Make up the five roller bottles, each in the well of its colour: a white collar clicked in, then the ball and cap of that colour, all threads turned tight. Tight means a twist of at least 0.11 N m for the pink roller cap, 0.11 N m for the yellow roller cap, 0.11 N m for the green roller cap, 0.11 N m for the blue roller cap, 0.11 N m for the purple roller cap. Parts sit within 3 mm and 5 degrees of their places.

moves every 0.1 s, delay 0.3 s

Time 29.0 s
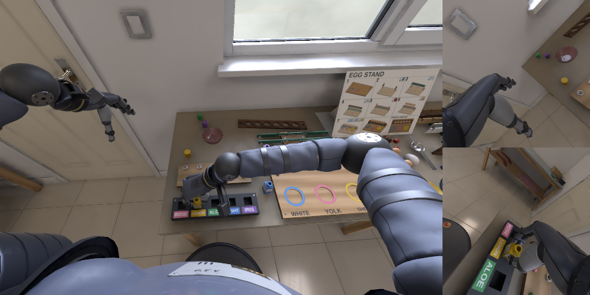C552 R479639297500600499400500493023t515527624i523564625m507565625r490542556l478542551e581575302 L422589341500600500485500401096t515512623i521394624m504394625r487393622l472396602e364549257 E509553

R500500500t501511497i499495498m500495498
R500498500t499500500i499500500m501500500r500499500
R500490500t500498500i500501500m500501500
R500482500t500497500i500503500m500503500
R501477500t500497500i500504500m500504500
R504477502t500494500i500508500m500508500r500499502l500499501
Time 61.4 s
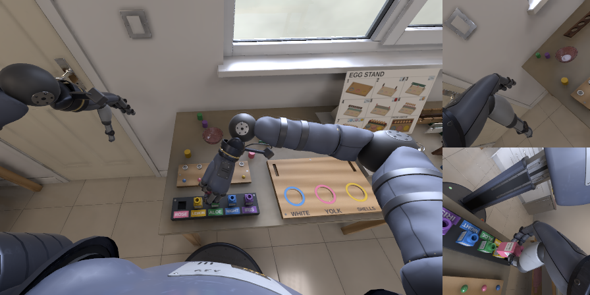C552 R487619298457590505488500401023t516529624i524567625m506566625r490542556l478542551e579571304 L422589341500600500485500401096t515512623i521394624m504394625r487393622l472396602e364549257 E509553

R475522497500493501500e468511499
R490520499501496500500
R498511500501498500500
hold
hold
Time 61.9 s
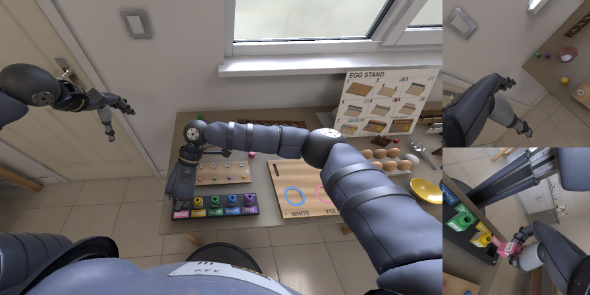C552 R466627296457590497506500400023t516529624i524567625m506566625r490542556l478542551e558575305 L422589341500600500485500401096t515512623i521394624m504394625r487393622l472396602e365549257 E509553

hold
R499508501500499501500e498511496
R499517502500498501500e496520493
R500519501500498501500e495519493
R500516500500498501500e497511495
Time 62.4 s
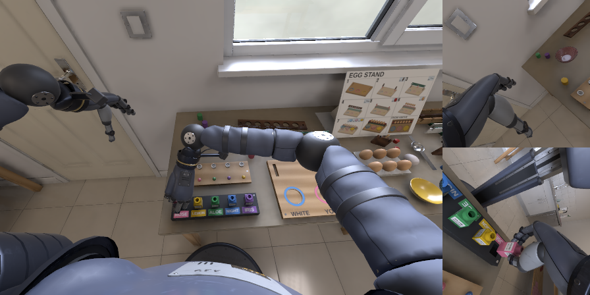C552 R466630296456590497508500400023t516529624i524567625m506566625r490542556l478542551e557578305 L422589341500600500485500401096t515512623i521394624m504394625r487393622l472396602e364550257 E509553

R500514500
R500513500
R500508500
hold
hold
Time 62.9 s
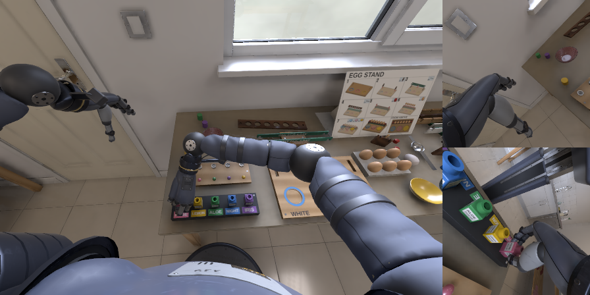C552 R466640296456589495511500401023t516529624i524567625m506566625r490542556l478542551e555584302 L422589341500600500485500401096t515512623i521394624m504394625r487393622l472396602e364550257 E509553

R500500500t500510498i499495499m500494498
R500498500t501500500i500499500m500499500
R500489500t500499500i500502500m500502500
R500480500t500499500i500502500
R501475499500501500500
R504474500500503499500e508486506
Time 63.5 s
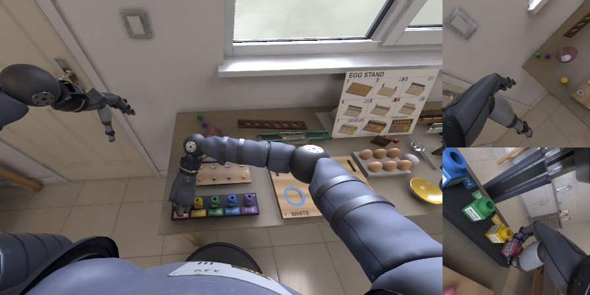C552 R465638296456589495510500401026t516526624i523568625m506567625r490542556l478542551e555584302 L422589341500600500485500401096t515512623i521394624m504394625r487393622l472396602e364550257 E509553

R518475503500510498500t500499500m500501500r500499502l500499501e527486505
R534478506500518498500t500498500r501497503l500500503e548488501
R546483508499524497500r500499506l501498504e561490494
R551485509498528497500t499499500r500499504l501498506e566489487
R551486509498531496500r500500503
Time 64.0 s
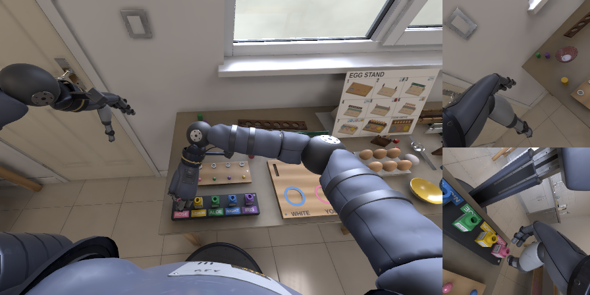C552 R474625298458591503495501400028t516526624i523569625m506569625r490541557l478541552e568577304 L422589341500600500485500401096t515512623i521394624m504394625r487393622l472396602e365550257 E509553

R550487509498533495500r500500502l500499504
R549488509497535496500r500500502
R548487509497536496500r500500502
R547487508496536497500r500500502e549480465
R546488508495536497500r500500502
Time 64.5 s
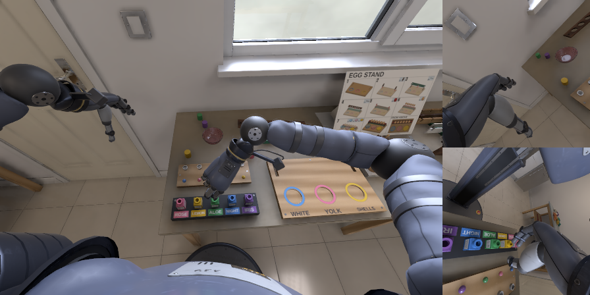C552 R501618304472594521439500421029t515525624i523569625m506569625r490540563l478539559e602570293 L422589341500600500485500401096t515512623i521394624m504394625r487393622l472396602e364550257 E509553

R544489508495536497500r500500502
R543488507495537498500
R544488506495537499500
R544488506495536500500
R544488506495536500500
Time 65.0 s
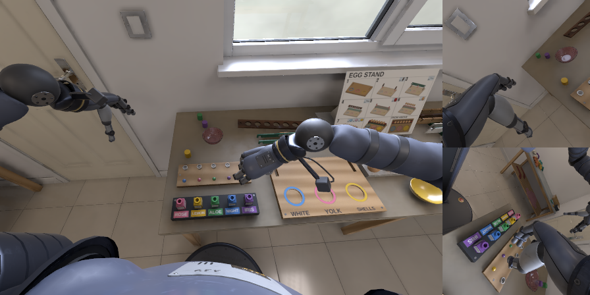C552 R527611308494597525402499478029t515525624i523569625m506569625r490540566l478539559e625561272 L422589341500600500485500401096t515512623i521394624m504394625r487393622l472396602e364550257 E509553

R544489505494536501500
R545489505495536502500
R546488504495536502500
R547487503495537502500
R548487502496537503500
